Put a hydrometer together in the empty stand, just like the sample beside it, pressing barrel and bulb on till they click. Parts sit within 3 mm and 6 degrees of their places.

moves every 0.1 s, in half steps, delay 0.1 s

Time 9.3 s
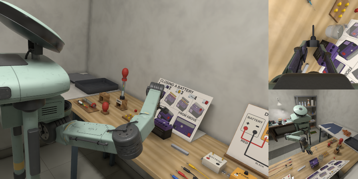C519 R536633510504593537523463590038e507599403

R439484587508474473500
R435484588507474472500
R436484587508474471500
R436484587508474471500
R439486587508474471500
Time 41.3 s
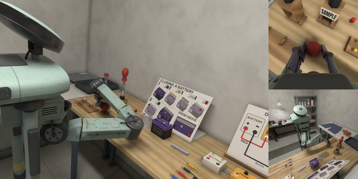C519 R467647575517580558596500472046e513627475

hold
R500494500
R500484500
R500470500
R499458501
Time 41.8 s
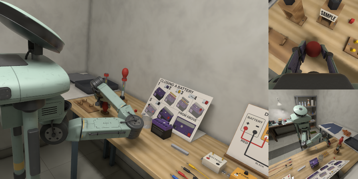C519 R467644575517580558596500472046e513626475

R498444510500498500500
R498430521
R496422534500496500500e483456538
R493416542e477456546
R493412548500496500500
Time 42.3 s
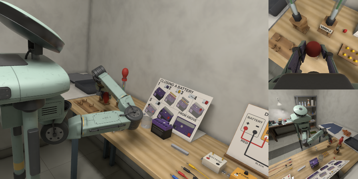C519 R466627580515580558597500474046e511616481

R493410551500496500500
R492406556501494499500
R490408559
R489412562503496500500e453448549
R489418562503494500500e449454551
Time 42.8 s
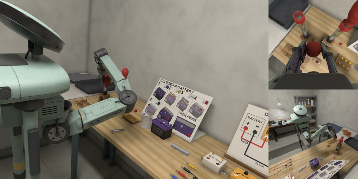C519 R464603594513581558597500478046e502600493

R489424565
R488434566501496499500
R488446569501496499500
R489460568
R489476562504498499500
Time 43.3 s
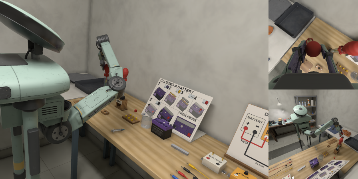C519 R460586612510581558598501482046e486588506

R491490549
R496502531
R498506513
R501506501
hold
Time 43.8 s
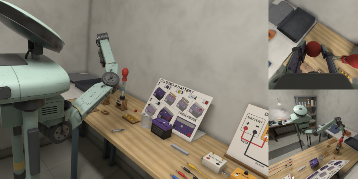C519 R458584620510580559599500483046e477585512

hold
hold
R500504500
R500506500499500501500
R500510500
R499512499
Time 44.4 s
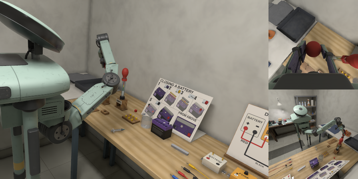C519 R459585620510580559598501483046e477585512

R500514500
R500514500
R500516500
R500516500
R500516500
